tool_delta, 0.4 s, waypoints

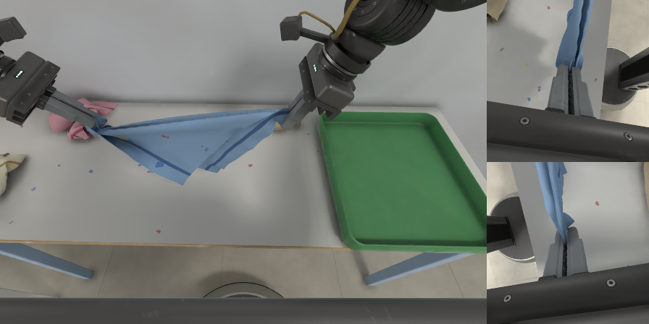R 83 308 308, -42 91 1, 3 0 100, 2. L -285 310 317, 71 70 -1, -2 0 -100, 3. Base. Head 0 55. Camera 569, 0 82 57, 100 0 0

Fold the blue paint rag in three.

R498501500500500500501 L500499500500499500501 B500500500
